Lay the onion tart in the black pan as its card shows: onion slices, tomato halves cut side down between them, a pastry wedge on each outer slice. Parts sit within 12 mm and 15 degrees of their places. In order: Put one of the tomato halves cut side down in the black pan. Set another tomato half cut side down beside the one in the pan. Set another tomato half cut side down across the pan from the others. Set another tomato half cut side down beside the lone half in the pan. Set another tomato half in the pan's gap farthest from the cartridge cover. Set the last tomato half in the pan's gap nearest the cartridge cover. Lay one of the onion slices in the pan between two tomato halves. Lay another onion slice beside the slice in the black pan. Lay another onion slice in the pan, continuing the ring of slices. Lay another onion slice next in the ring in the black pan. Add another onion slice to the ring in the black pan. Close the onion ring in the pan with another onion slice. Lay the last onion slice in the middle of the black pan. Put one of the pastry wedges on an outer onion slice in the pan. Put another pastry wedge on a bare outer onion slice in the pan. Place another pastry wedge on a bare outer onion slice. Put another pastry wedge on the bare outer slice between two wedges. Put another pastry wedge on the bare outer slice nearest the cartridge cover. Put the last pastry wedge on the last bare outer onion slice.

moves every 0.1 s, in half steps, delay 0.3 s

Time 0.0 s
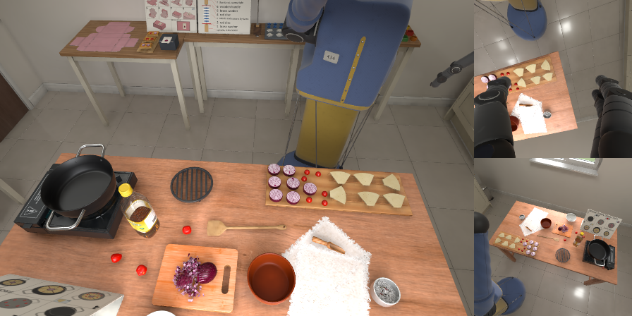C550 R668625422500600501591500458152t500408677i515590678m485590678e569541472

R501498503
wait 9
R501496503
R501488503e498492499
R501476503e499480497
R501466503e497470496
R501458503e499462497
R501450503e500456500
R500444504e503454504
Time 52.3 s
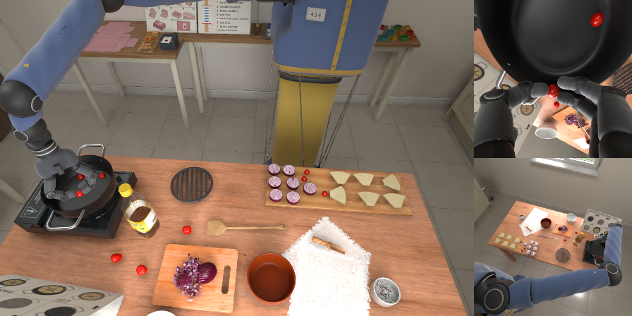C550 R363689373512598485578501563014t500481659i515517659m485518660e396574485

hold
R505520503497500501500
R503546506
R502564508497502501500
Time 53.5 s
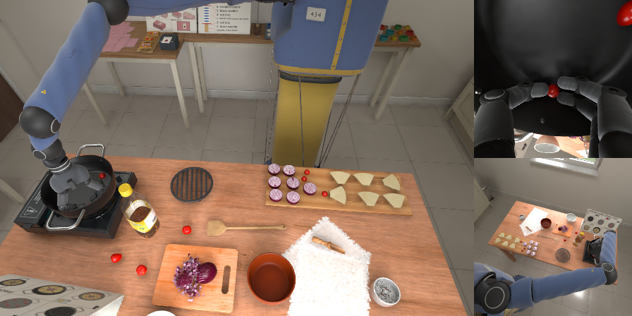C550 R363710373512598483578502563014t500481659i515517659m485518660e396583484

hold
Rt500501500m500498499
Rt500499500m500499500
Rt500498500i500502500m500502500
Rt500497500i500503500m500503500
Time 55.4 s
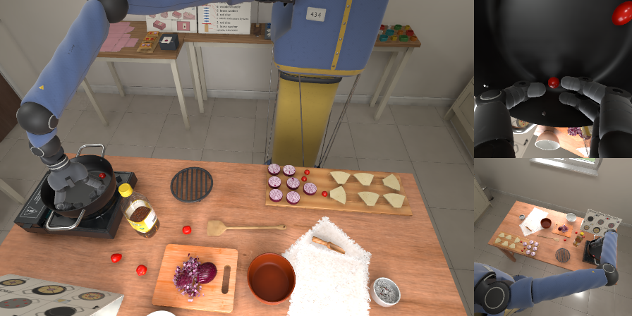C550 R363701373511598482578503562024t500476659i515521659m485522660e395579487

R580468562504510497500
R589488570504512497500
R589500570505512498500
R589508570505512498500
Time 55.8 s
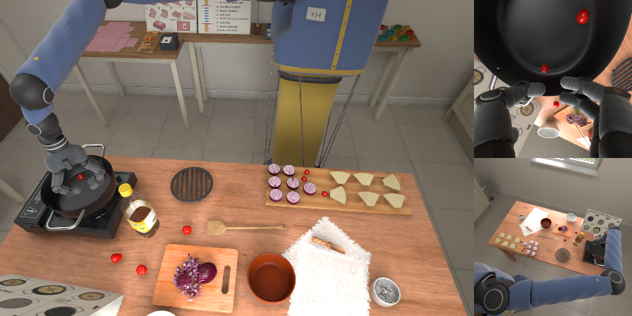C550 R372687381510598482583502556024t500476659i515522660m485522660e391574501

R592510569505514496500
R592512569505514496500e491512554
R592514569505514496500
R592516569504516497500
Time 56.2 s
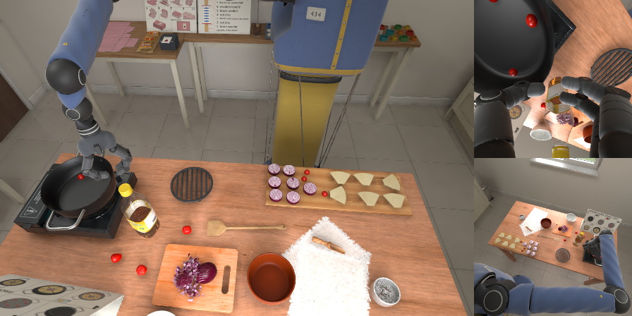C550 R391689396509598484588500547024t500476659i515522660m485522660e387577517

R591518571505516498500
R592518569506516497500
R595518564505516496500
R597520560505518496500
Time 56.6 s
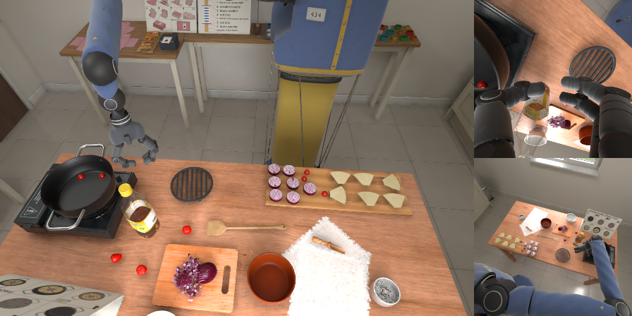C550 R410692411507599485593499537024t500476659i515522660m485522660e385580528

R598520554505518498500e500504500
R601520549505518498500e500498491
R607518543504518497500e502496480
R605518537504518497500
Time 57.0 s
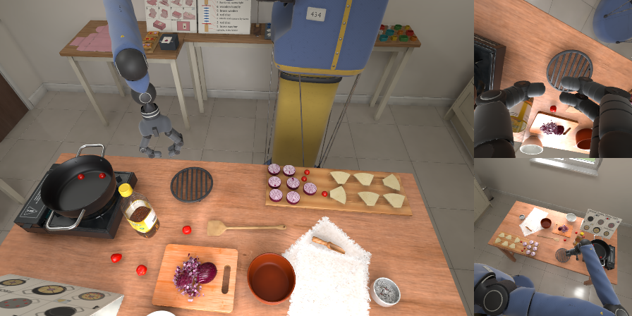C550 R430697425506599488597497524024t500476659i515522660m485522660e385583531

R605518533505518498500
R608522528505518498500
R611522522504518497500
R610520520504518497500e516498413
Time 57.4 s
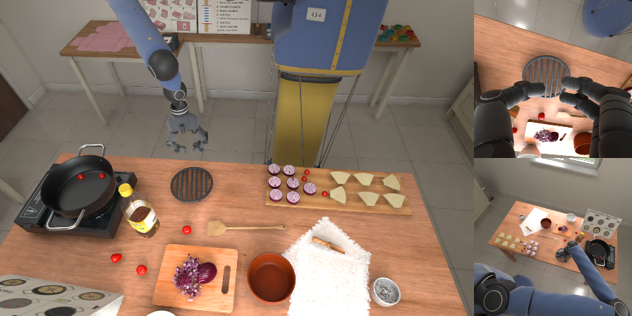C550 R452702433505599490599496510024t500476659i515522660m485522660e386582523

R612518516503518499500e524496394
R613518510503518499500e532500383
R612520509504518497500e541506381
R612520507504518497500
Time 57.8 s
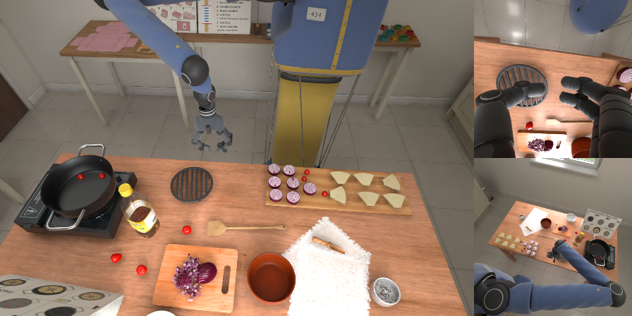C550 R479707438504600492600496494024t500476659i515522660m485522660e390580500

R611518502503518499500
R612518500503518499500e570518369
R613518498503516499500e578518372
R609518494503516499500e582522385
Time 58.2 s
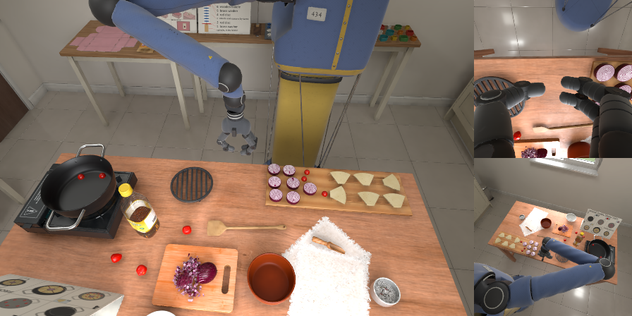C550 R500712439503600494598496481024t500476659i515522660m485522660e403582470

R610518492503516499500e590522390
R608518491503514499500
R611518490503514499500
R611520488502514501500
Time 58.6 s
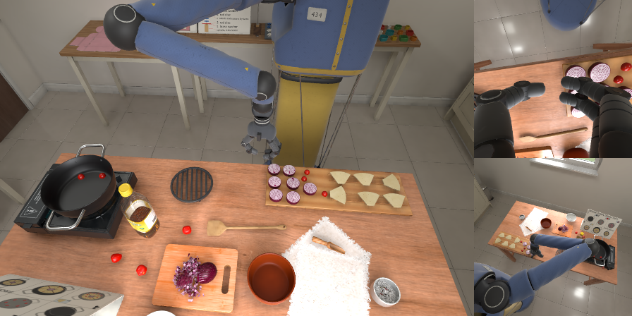C550 R523716438502600496595497469024t500476659i515522660m485522660e424586441

R612518484500514500500e608524420
R612518484500514500500
R603516484500512500500
R585514487501510498500
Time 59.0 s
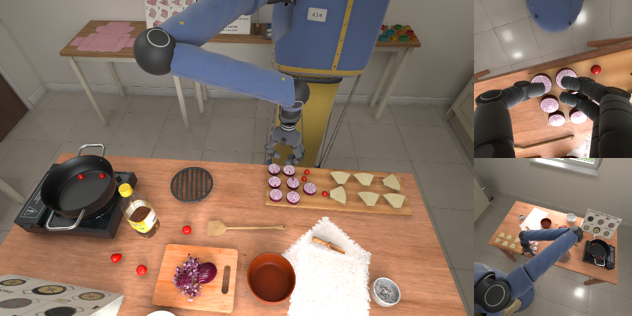C550 R547721435501600498591499459024t500476659i515522660m485522660e449592421

R563510489501510498500
R542506494500510500500e536510484
R527502497500508500500e524502490
hold
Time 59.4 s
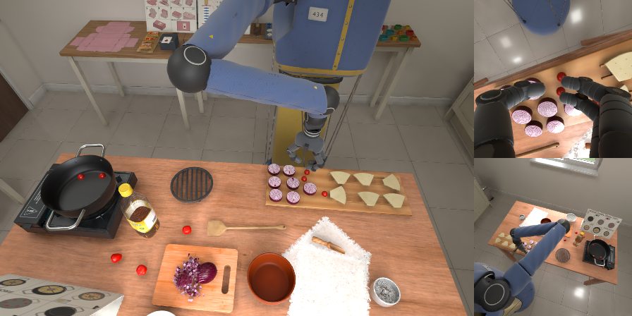C550 R565725432500600499587499451024t500476659i515522660m485522660e468598411

hold
hold
hold
hold
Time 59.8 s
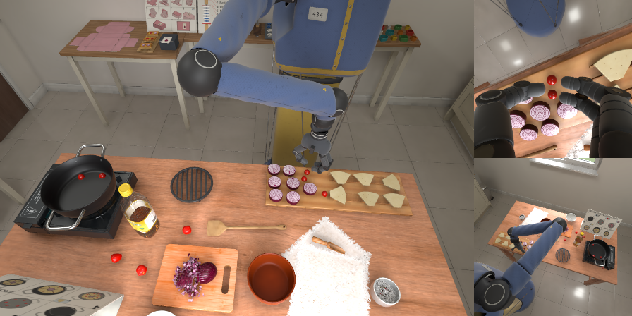C550 R569725431500600499585500448024t500476659i515522660m485522660e472598409

R503514504t500498500i500502500m500502500
R501528507502500501500
R501534507
R503532504
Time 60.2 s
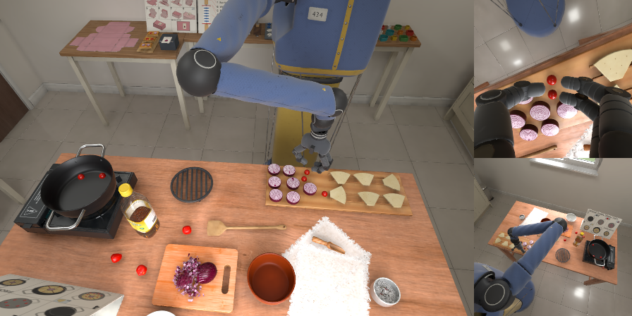C550 R569726431500600499585499448025t500475659i515523660m485523660e472599409

R503530504
R501524503
R501516503
R501510503
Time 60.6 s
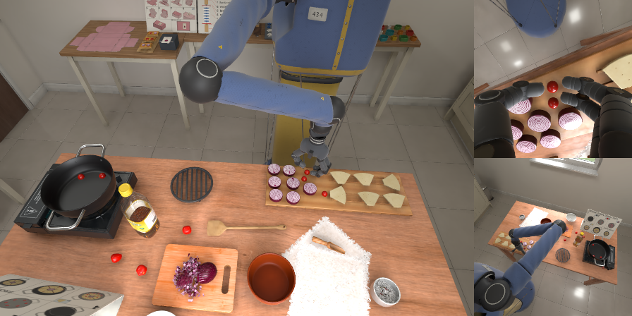C550 R568734432500600500585500448028t500474659i515524660m485524660e472605410

R504504502
hold
hold
Rt500506500i500496500m500495500
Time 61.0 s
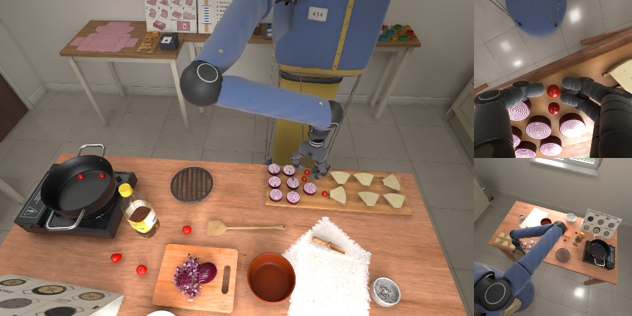C550 R568736432500600500585500448028t500474659i515524660m485524660e472607410

hold
Ri500496500m500495500
Rt500503501i500496501m500496501
Ri500496501m500496501
Rt500499500i500496500m500499500
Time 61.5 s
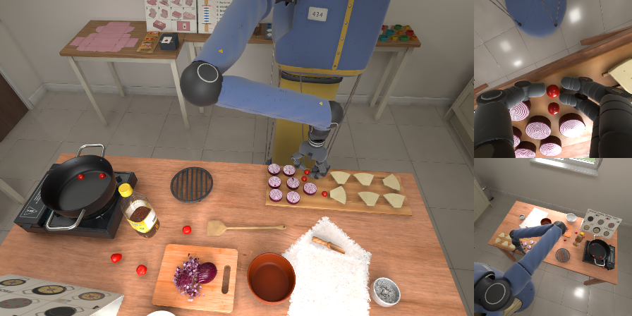C550 R568736432500600500585500448019t500479658i515521659m485520660e472607410

Ri500501500
Rt500501499i500501500m500498499
Rt500502499i500501500
Rt500503499i500499500m500497499
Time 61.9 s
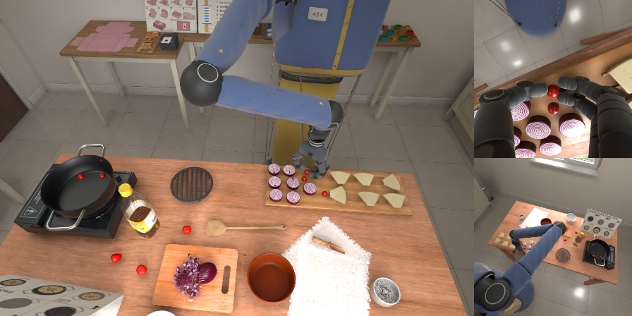C550 R568736432500600500585500448015t500479658i515517660m485518660e472607410

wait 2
R501496503
R501490503e496488500
R504480502
R504470502t500501500m500497499
R496456500
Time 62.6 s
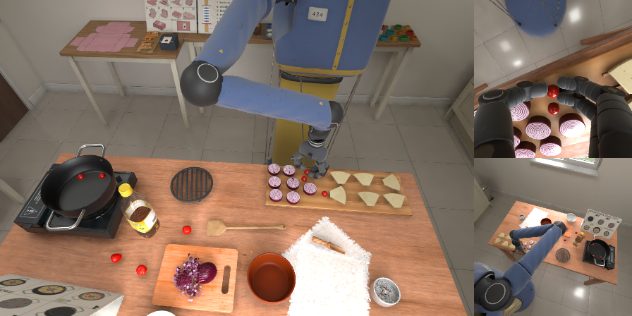C550 R568736432500600500585500448014t500480658i515516659m485518660e472606410

R482446499499498502500
R451448494
R418454487e408450543
R400462486500498500500e390452558
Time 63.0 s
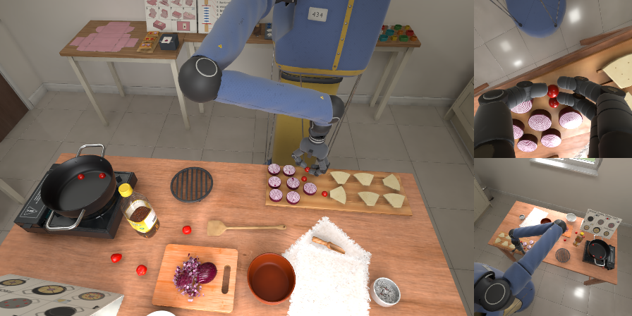C550 R567729432500600500585500448015t500480658i515516659m485518660e470600410

R399464485499498502500e393456562
R399468485498498504500e397466567
R399470485e399464575
R400470483499498502500
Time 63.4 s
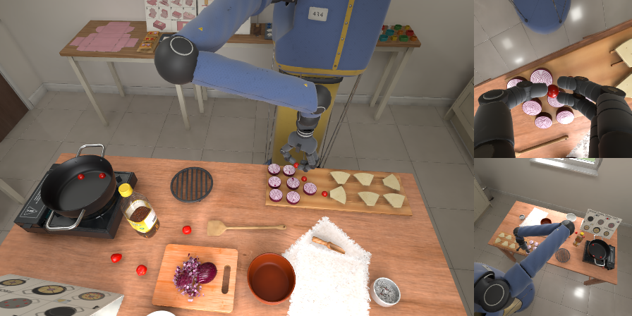C550 R549720429500600499586500449015t500480658i515516659m485518660e449589421

R400470483499498502500
R399472485498498504500
R399474485498498504500e418474592
R400474483496498503500e426474592
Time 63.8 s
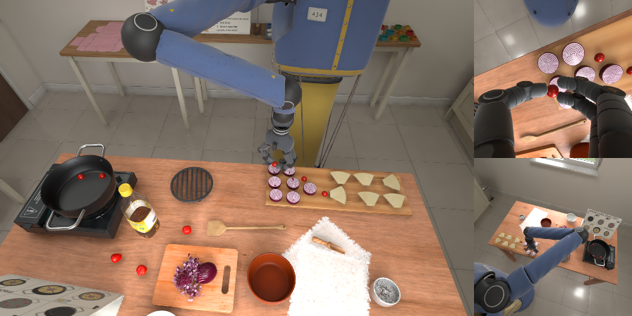C550 R526713425499600498587500451015t500480658i515516659m485518660e427582438

R399474485e432480595
R399472485498498504500
R397474484498498504500
R399474485498498504500t500502499
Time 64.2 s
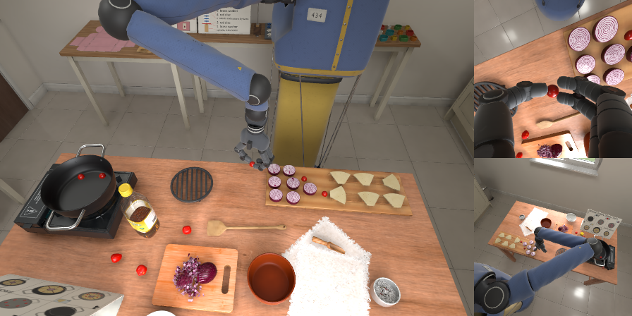C550 R504708421498600496588499452015t500480658i515516659m485518660e411576458

R399474485498498504500e452490592
R397472484496498503500e460490590
R400474483496498503500t500503499i500499500m500497499e464496585
R399476485498498504500e472502576
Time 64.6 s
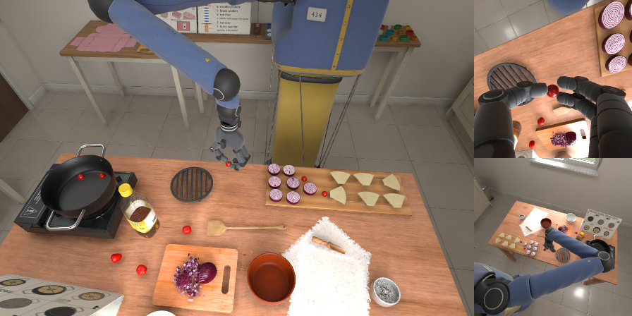C550 R481703417497600494589500454015t500480658i515516659m485518660e399575478

R399474485498496504500m500496499e477502570
R400476483498496504500i500499500e479502566
R400474483495498504500e482504561
R400476483t500503499m500495498e485508551
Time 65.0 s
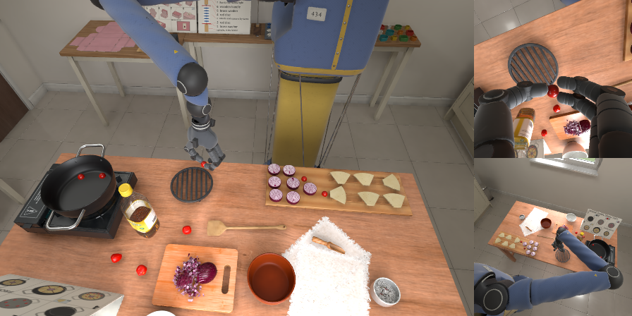C550 R458698412496600492590500456014t500480658i515515659m485518660e392574495

R398478482498498504500e487504548
R399478481498498504500e491504536
R399476481497498505500e492504535
R399478481e494500527
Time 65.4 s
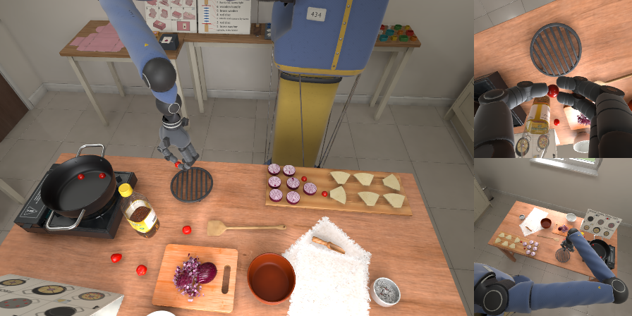C550 R435693408496599490590500457013t500480659i515515659m485518661e389574507

R400480479498498504500
R399478476496496503500
R399482476
R397482475497498505500
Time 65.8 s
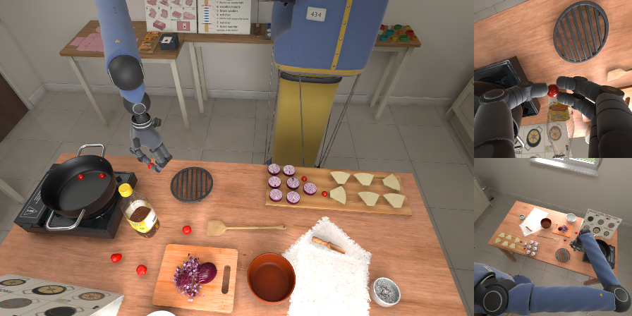C550 R412689403494599489591501459013t500480659i515514659m485518661e388574513

R401484473497498505500e503492486
R402486471
R401486468498498504500
R403488465495498504500
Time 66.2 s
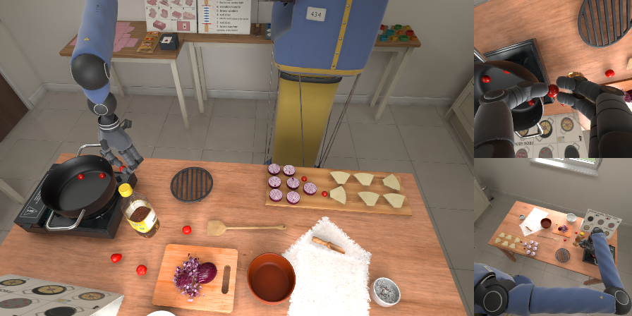C550 R389686397494599487592501461013t500480659i515514659m485518661e388574513

R402492462
R406498459498500504500e517496432
R411500455498498504500e521496425
R427504455497498505500e523502421
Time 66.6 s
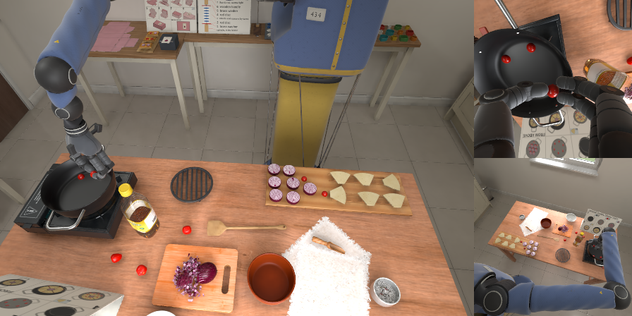C550 R367684389493599485593501463013t500480659i515514659m485518661e389573506

R445508463e522512432
R465506472e518514446
R480504482498500504500
R494498490
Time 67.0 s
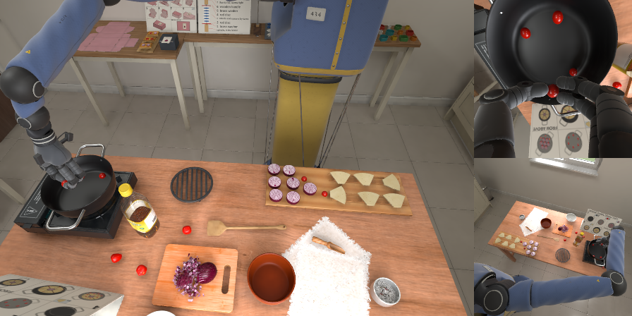C550 R348686379493598484593501464013t500480659i515514659m485518661e394573491

Rt500502499m500496498
R505498503499500502500i500501500
hold
R504496502499500502500
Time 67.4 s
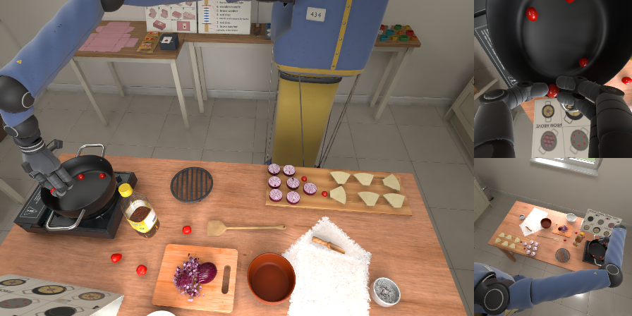C550 R343687375492598484593502464013t500480659i515514659m485518661e395573488

hold
hold
hold
R503496504
